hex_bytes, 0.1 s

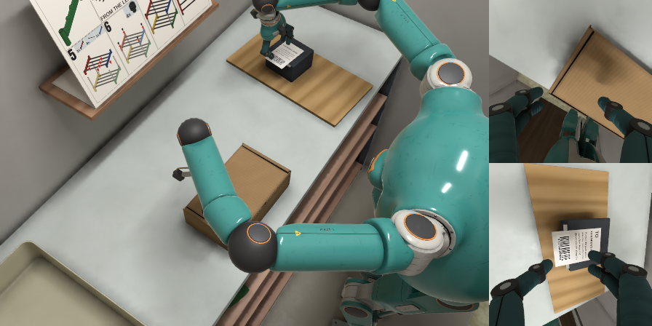R 109 1046 1167, 22 94 24, 64 -33 69, 52, tips 0 -35 145, 12 34 147, -12 34 146. L -61 1047 599, 20 96 -18, 10 16 98, 82, tips 0 50 145, 12 -49 147, -12 -49 146. Base. Camera 1195, 0 82 57, 100 0 0

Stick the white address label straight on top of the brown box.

8097D9873800800800951800800800800800800800800800800800800800800800595800800800800800800800800800800800800
